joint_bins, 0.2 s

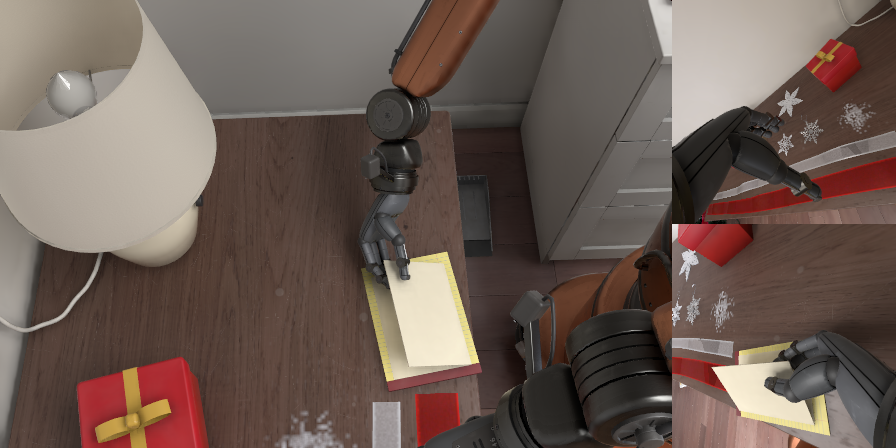R joints 56 74 35 83 1 28 18, 514 -209 810, 1 98 -21, 61 -17 -77, 14, tips 13 26 104, 18 53 105, 3 52 105, -11 52 102. L joints -40 48 -36 94 -11 13 24, 592 50 1038, 0 0 -100, -100 0 0, 81, tips 13 10 103, 18 -89 104, 3 -89 105, -11 -90 102. Torso joints 170. Camera 688 101 1693, -13 -42 -90, -92 38 -5

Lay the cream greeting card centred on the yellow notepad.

131 127 132 127 120 131 134 45 128 128 128 128 128 128 128 128 128 128 128 128 127 127 128 128 128 129 128 255 128 128 128 128 128 128 128 128 128 128 128 128 126
